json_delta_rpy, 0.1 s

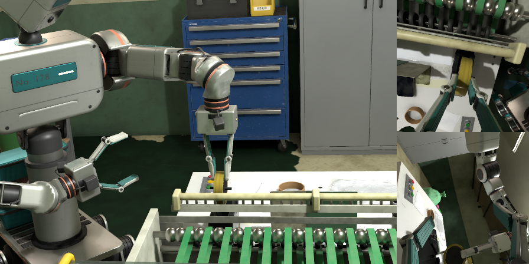R 491 71 225, 0 99 14, 0 -14 99, 122. L 724 209 205, 0 -1 -100, -74 -68 1, 23. Camera 1857 -650 837, -77 54 -34, 60 80 -7

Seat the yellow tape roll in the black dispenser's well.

{"right": {"position": {"x": 0.0, "y": 0.1, "z": 0.0}}, "left": {"position": {"x": 0.0, "y": 0.1, "z": -1.3}, "grip": 0.11}}
